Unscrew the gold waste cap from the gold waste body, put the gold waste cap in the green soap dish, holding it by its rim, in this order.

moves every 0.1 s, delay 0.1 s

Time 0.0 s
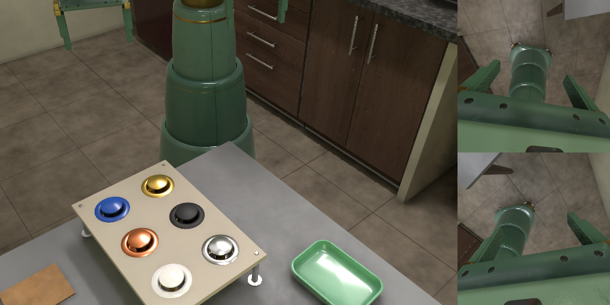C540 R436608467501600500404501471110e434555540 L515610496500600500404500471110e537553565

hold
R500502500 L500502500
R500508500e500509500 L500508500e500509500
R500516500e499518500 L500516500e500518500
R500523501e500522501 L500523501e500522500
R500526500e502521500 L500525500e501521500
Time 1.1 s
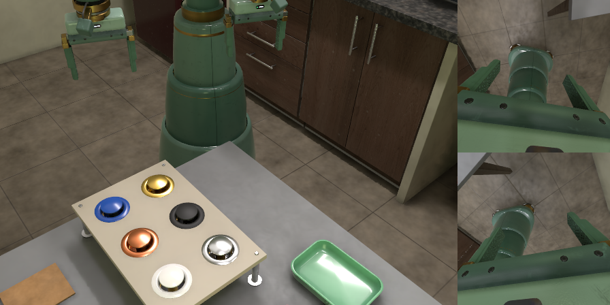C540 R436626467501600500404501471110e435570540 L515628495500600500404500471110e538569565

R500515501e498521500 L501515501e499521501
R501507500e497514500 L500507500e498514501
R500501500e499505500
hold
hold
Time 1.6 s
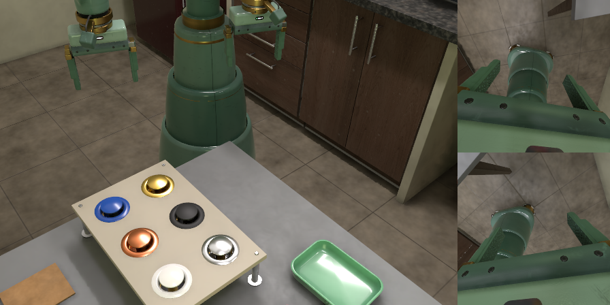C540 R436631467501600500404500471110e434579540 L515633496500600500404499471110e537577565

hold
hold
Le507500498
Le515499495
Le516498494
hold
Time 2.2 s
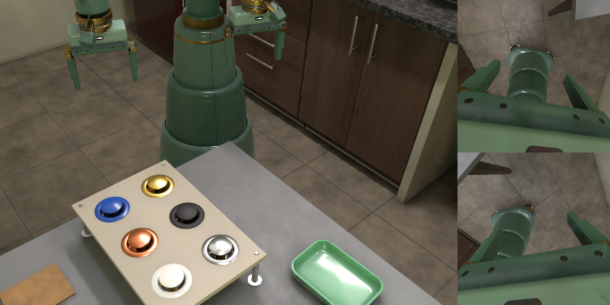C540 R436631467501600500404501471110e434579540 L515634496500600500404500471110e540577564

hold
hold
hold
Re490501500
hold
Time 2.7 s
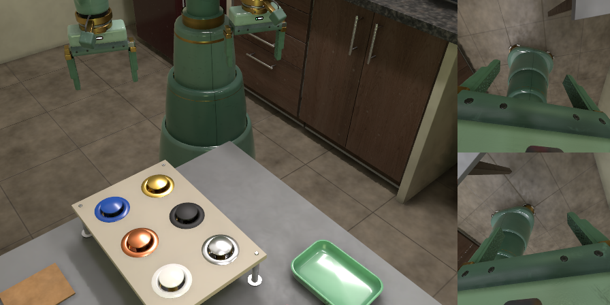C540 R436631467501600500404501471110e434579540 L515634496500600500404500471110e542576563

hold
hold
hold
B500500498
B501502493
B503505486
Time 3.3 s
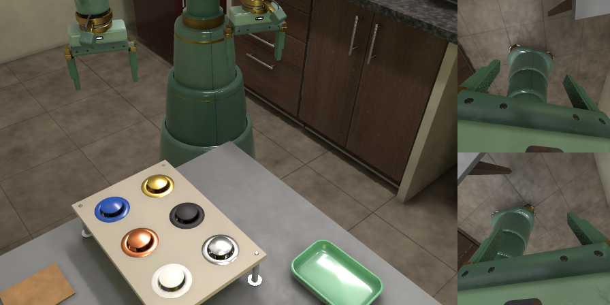C540 R435631467501600500404500471110e432579540 L515634496500600500404500471110e542576563

B505508477
B506510469
B507512461
B509514454
B511517446
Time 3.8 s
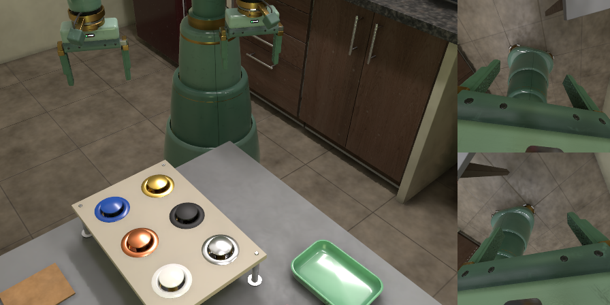C540 R430631471501600500402501481110e433579543 L512634491500600500402500481110e546576556

B512518441
B513520434
B514522429
B515523425
B516524422
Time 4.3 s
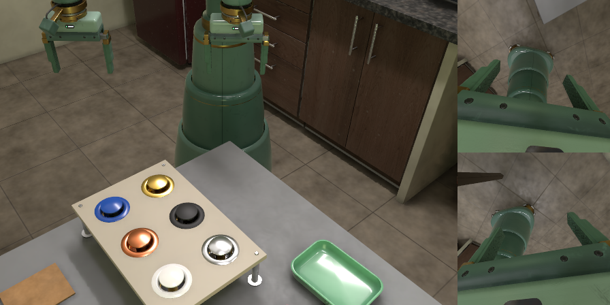C540 R419631481501600500400501504110e439579551 L503634483500600500400500504110e551576538

B517525420
B517525419
B517525418
B517525417
B517525417
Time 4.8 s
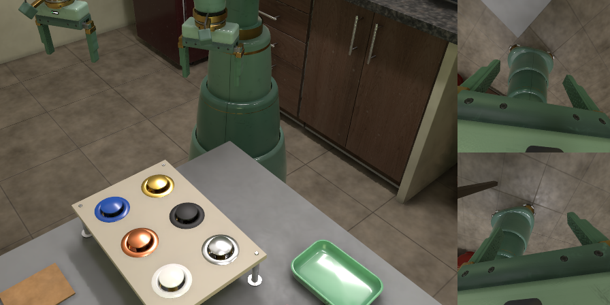C540 R408631498500600499406501534110e448579559 L489634474500600500406500534110e551576513

B517525419
B516524422
B515523425
B514521431
B513520435
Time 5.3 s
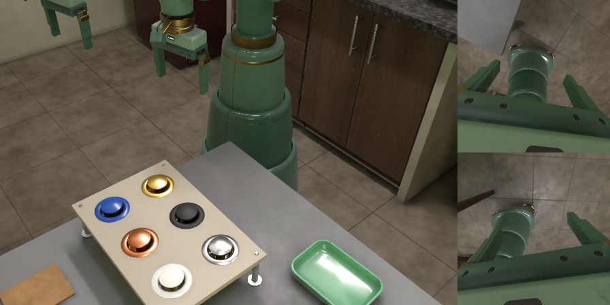C540 R403631518500600499420501560110e459579564 L473634471500600500420500560110e543576489

B512518441
B511517446
B509515453
B507512462
B506509469
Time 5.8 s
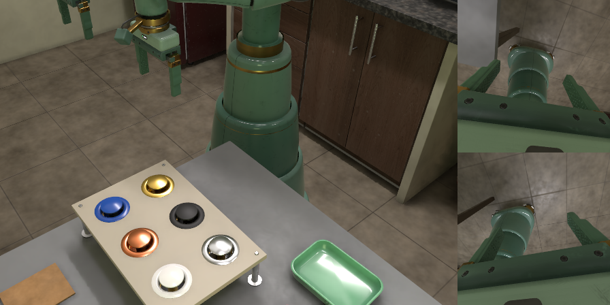C540 R403631532500600499435501576110e468579565 L461634471500600500435500576110e534576474

B504507477
B503505485
hold
hold
hold
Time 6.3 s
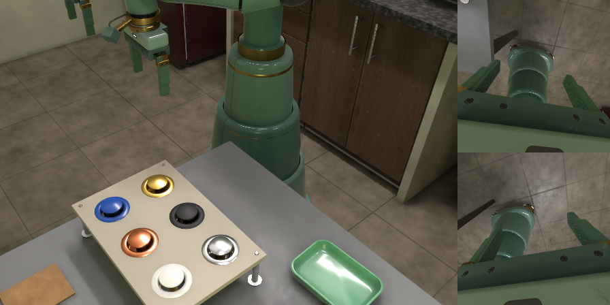C540 R404631537500600499441501580110e471579565 L457634472500600500441500581110e530576469

L501500494500503500460
L503500485500506500460
L504500476500509500460
L505501470500512500500
L506501464500515500500
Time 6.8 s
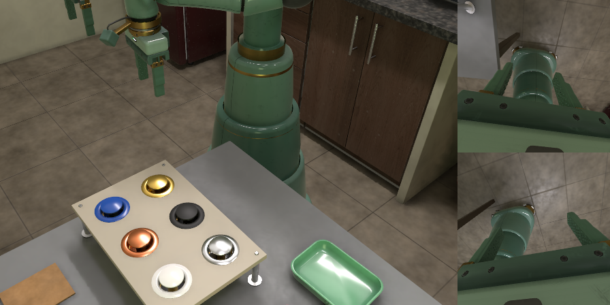C540 R404631537500600499441501580110e471579565 L458634467500600500447500585059e531576465

L506501460500516500500
L507501458500516500500
L507501460500516500500
L506500459500517500500
L506500460500517500500
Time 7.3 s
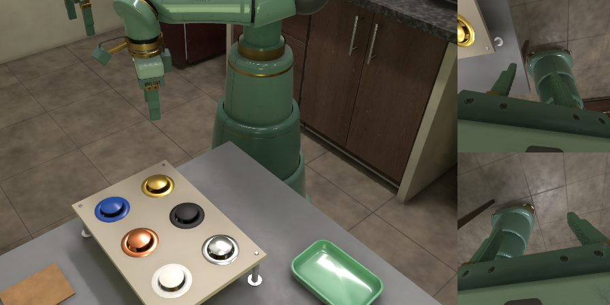C540 R404631537500600499441501580110e471579565 L461635445500600500475500597058e534573451

L507501459500517500500
L507501459500516500500
L507501459500516500500
L506501461499516500500
L505501465499515500500
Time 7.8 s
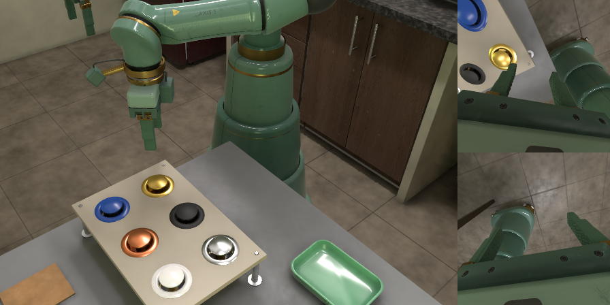C540 R404631537500600499441501580110e471579565 L465635423500600500506500600058e534567439

L505501470500512500500
L504502479500507500500
L503502486500503500500
L502502494
hold
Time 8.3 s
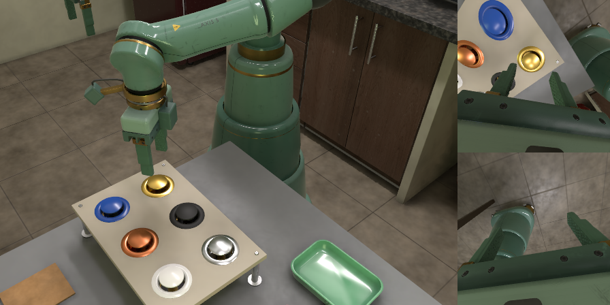C540 R404631537500600499441501580110e471579565 L467637409500600500524499597058e532562434

hold
hold
L500505500499501500490
L500512499
L499518499500500500500
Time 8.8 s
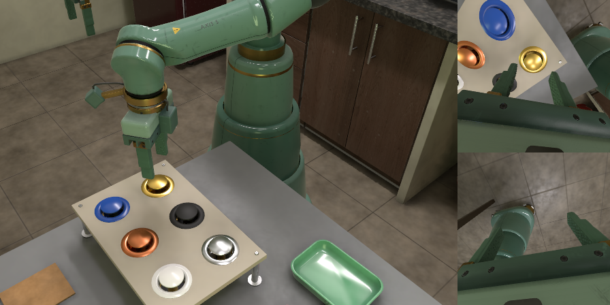C540 R404631537500600499441501580110e471579565 L467639408500600500525500597048e532562434

L499520500
L500518501
L501514500
L500510500
L500506500
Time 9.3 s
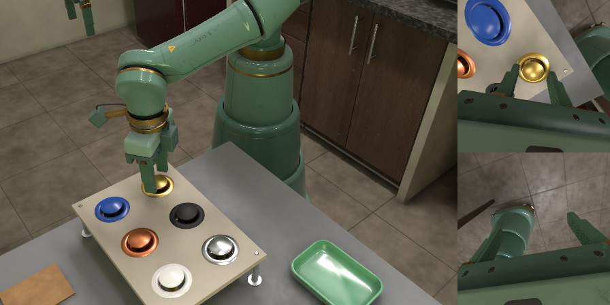C540 R404631537500600499441500580110e471579565 L467648408500600500525500597048e526562436

L500503500
hold
hold
L500500501500499501485
L501500501500496501500
L501499500500489500500
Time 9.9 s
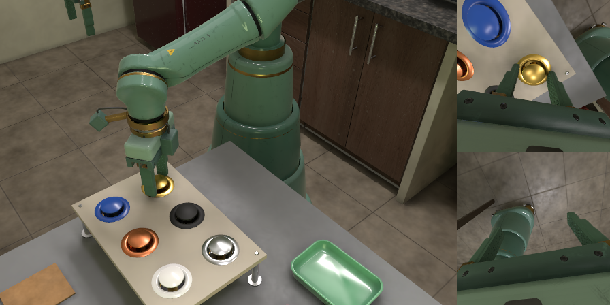C540 R404631537500600499441501580110e471579565 L467649408500600500524500597040e525562437

L501499501500479500500
L500499501500464500500
L500499501500451500494
L500499501500445500500
L500499501500444500500
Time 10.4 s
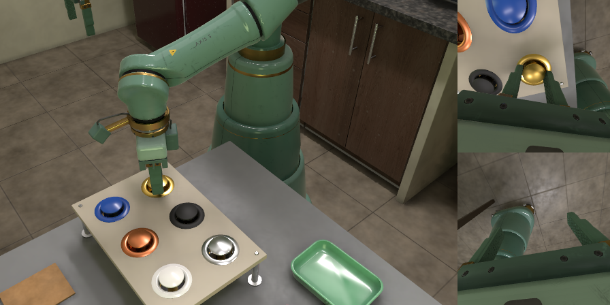C540 R404631537500600499441500580110e471579565 L467649408500600500473500596037e525563438

L500499500500444500500
L500499500499444500500
L500499500499445500500
L500499500500445500500e500502504
L500499500500444501500
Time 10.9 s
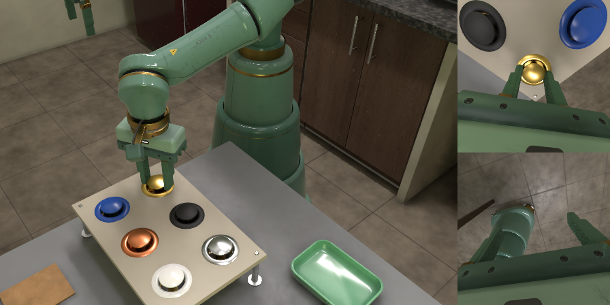C540 R404631537500600499441501580110e471579565 L467649408500600499403500526037e524565442

L500498500499445500500
L500498500499445500500
L501497501500445501500
L501497501500445501500
L501497501499448500500
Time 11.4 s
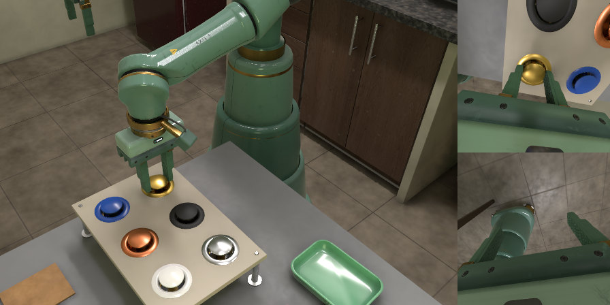C540 R404631537500600499441500580110e470579565 L467649408500600500430500429037e523566445

L501496500499457500500e498500504
L501496500500469500500
L501497500500484500500
hold
hold
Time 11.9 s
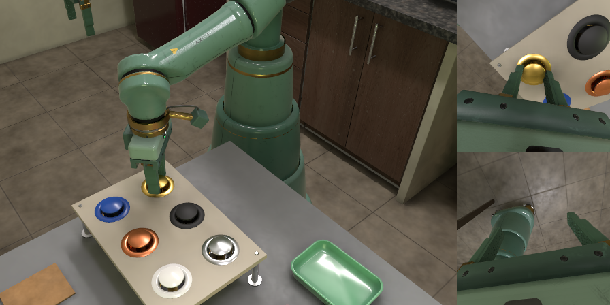C540 R403632537500600500441501580110e471579565 L467649408500600500490500401037e522566448

L501499501500500500500
hold
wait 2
L500499500500500500500
hold
hold
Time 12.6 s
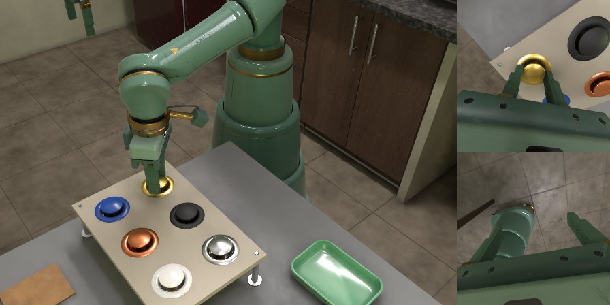C540 R404631537500600499441501580110e471579565 L467649408500600500491500400037e521566447

hold
L501499500500503500511
L500498500500514500500
L500498501500526500500
L500498501500540500500
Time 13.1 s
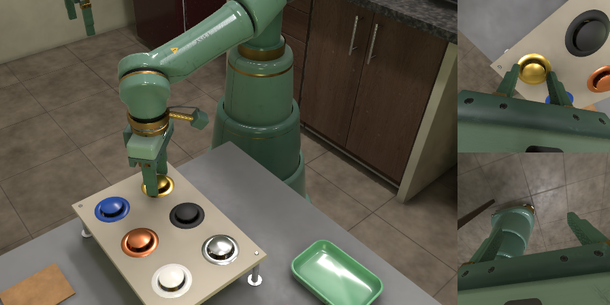C540 R404631537500600499441501580110e471579565 L467649408500600500477500403048e522566447

L501499500500550500500
L501500500500554500500
L500500500500554500500
L500500500500555499500
L500500500501555499500
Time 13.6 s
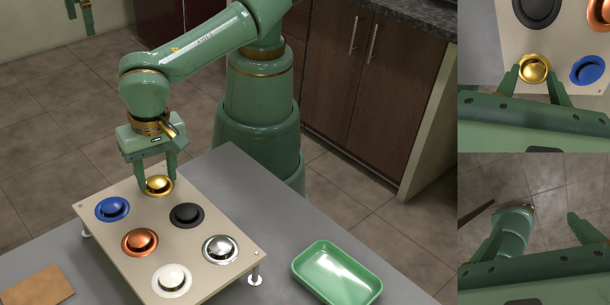C540 R404631537500600499441501580110e471579565 L467648408500600499408499462048e524566444

L500500500501556500500
L500500500501555500500
L500500500500555500500e503496491
L500499500500555500500
L500499500501556500500
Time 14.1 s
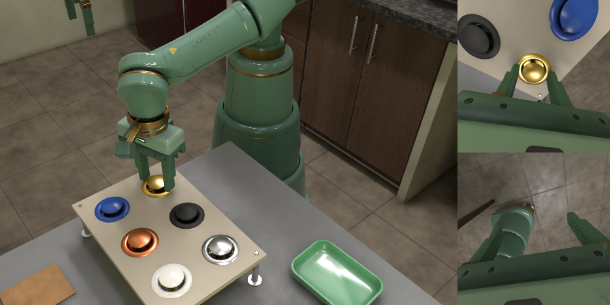C540 R404631537500600499441501580110e471579565 L467649408500600499420500561048e525564440

L500500500501555500500
L500500500500555500500
L501500501500555500500
L501500500500555500500
L500500500500555500500
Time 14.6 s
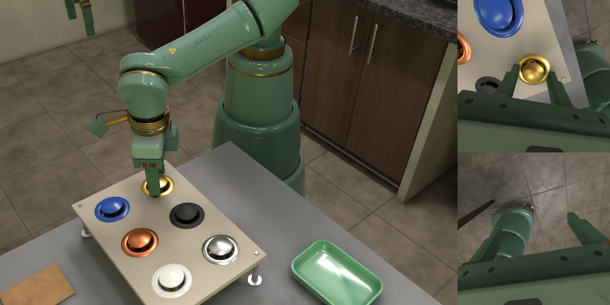C540 R404631537500600499441501580110e471579565 L467649408500600500512500599048e526562437

L499500500500555499500
L500500500500555499500
L501500500501555500500
L500499500501555500500
L500500500500555500500
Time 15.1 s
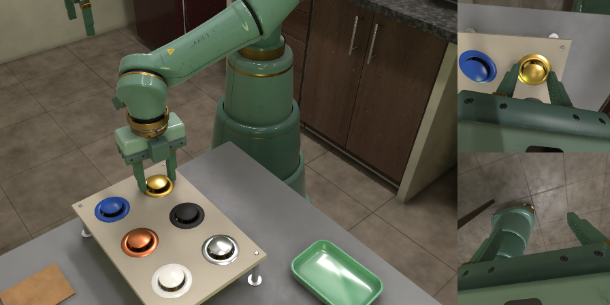C540 R404631537500600499441501580110e471579565 L467649408500600500591500541048e525561435

L500500500500555500500
L500500501500556500500
L500500500500555500500
L500500500501555500500
L500499500501553500500
